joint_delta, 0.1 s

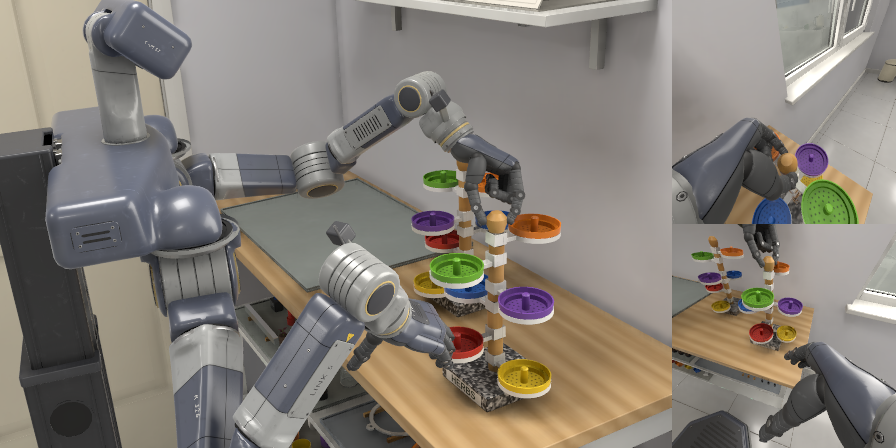R joints 94 55 -48 121 96 -104 22, 322 -292 1072, -13 48 -87, 99 12 -8, 96, tips 15 -12 123, 21 106 124, 4 106 125, -13 107 122, -28 104 102. L joints 2 86 -50 65 67 -78 42, 567 -127 1167, -18 -43 -88, -92 39 0, 16, tips 15 -24 124, 15 -66 125, 7 -45 63, -10 -43 56, -22 -42 51. Torso joints 585. Base. Camera 0 -1142 1631, 26 89 -37, 95 -31 -7

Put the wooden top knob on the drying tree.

R499500500499499500500500t500500500 L500499499499499500499485t500494499i500506499m500500500r500500500l500500500
